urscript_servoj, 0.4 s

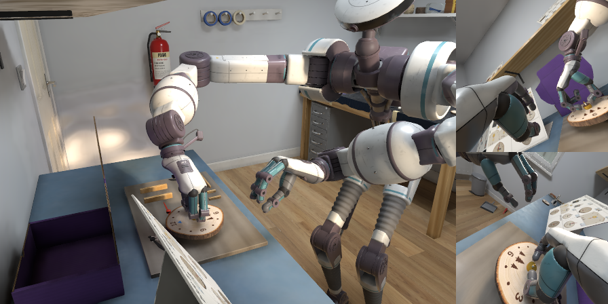R joints 126 44 -106 89 117 -46 -42, 797 -126 51, 2 0 -100, 27 96 0, 13, tips 24 35 133, 26 82 135, 9 55 93. L joints -53 143 54 132 -20 -91 117, 702 36 127, 81 -10 -58, -57 8 -82, 31, tips 21 -32 153, 30 -83 155, 6 -84 154. Torso joints 387. Base. Camera 1281 524 551, -64 -67 -37, -72 70 -2
servoj([2.1921, 0.7651, -1.8527, 1.5575, 2.0454, -0.8072, -0.7302]) # right
rq_move(227) # right
set_thumb([0.024, 0.035, 0.133]) # right
set_index([0.026, 0.082, 0.135]) # right
set_middle([0.009, 0.055, 0.093]) # right
servoj([-0.9163, 2.4933, 0.9340, 2.3097, -0.3550, -1.5964, 2.0339]) # left
rq_move(189) # left
set_thumb([0.021, -0.032, 0.153]) # left
set_index([0.030, -0.083, 0.155]) # left
set_middle([0.006, -0.084, 0.154]) # left
set_torso([0.387])
set_base([0.000, 0.000, 0.0000])

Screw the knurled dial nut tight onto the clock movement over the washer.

servoj([2.0907, 0.6094, -1.7020, 1.2672, 2.2421, -1.3234, -1.4831]) # right
rq_move(228) # right
set_middle([0.009, 0.054, 0.092]) # right
servoj([-0.9140, 2.4921, 0.9348, 2.3111, -0.3539, -1.5958, 2.0332]) # left
set_index([0.030, -0.083, 0.154]) # left
set_middle([0.006, -0.084, 0.155]) # left
set_torso([0.386])
set_base([0.000, 0.000, 0.0004])
